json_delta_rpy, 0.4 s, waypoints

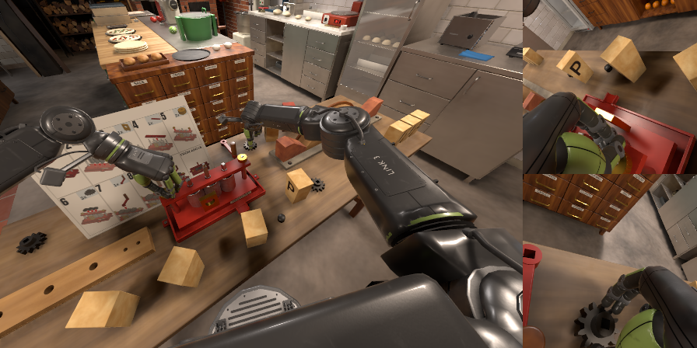R 705 -115 827, 0 0 -100, 99 -15 0, 43, tips 15 18 125, 23 76 125, 6 76 125, -10 40 66, -21 39 60. L 415 158 936, 0 -2 -100, 24 97 -2, 0, tips 28 -51 116, 21 -56 127, 7 -54 124, -10 -43 55, -22 -42 50. Base. Camera 98 -20 1317, 64 -15 -76, -23 -97 0

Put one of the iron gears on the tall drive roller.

{"right": {"position": {"x": 0.5, "y": 1.9, "z": -0.2}, "rotation": {"roll": -0.1, "pitch": 0.0, "yaw": 0.0}, "grip": 0.29, "thumb": {"thumb_x": 0.0, "thumb_y": 6.8, "thumb_z": 0.0}, "index": {"index_x": 0.0, "index_y": -8.6, "index_z": 0.0}, "middle": {"middle_x": 0.0, "middle_y": -8.7, "middle_z": 0.0}, "ring": {"ring_x": -0.1, "ring_y": 0.1, "ring_z": -0.6}, "little": {"little_x": 0.2, "little_y": 0.0, "little_z": 0.1}}, "left": {"position": {"x": 2.1, "y": 6.4, "z": 16.9}, "rotation": {"roll": 0.9, "pitch": -0.2, "yaw": 3.6}, "grip": 0.46, "thumb": {"thumb_x": -13.1, "thumb_y": 35.4, "thumb_z": 7.4}, "index": {"index_x": 2.1, "index_y": -19.0, "index_z": 0.0}, "middle": {"middle_x": 0.0, "middle_y": -22.1, "middle_z": 0.8}, "ring": {"ring_x": 0.0, "ring_y": 2.9, "ring_z": 9.9}, "little": {"little_x": 1.3, "little_y": 3.1, "little_z": 8.4}}, "base": {"forward": 0.3, "left": 0.0, "turn_left": 0.0}}
